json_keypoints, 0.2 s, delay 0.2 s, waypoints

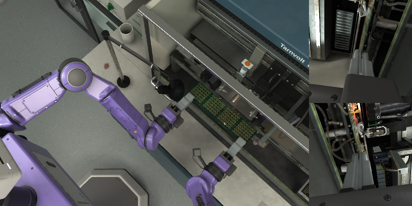R 610 -281 131, 100 2 -1, 1 0 100, 0. L 610 -45 131, 100 -1 0, 0 0 -100, 0. Camera 289 -267 1173, 20 27 -94, 71 -71 -6
{"right": {"points": [490.3, -283.1, 132.3, 610.1, -280.6, 121.3, 610.3, -280.6, 141.3]}, "left": {"points": [490.0, -44.8, 131.6, 609.9, -45.5, 121.0, 610.0, -45.4, 141.0]}}

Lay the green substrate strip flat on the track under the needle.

{"right": {"points": [501.2, -281.2, 133.2, 621.1, -282.0, 122.1, 621.3, -282.0, 142.1]}, "left": {"points": [500.4, -44.3, 132.7, 620.4, -44.1, 121.9, 620.5, -44.1, 141.9]}}
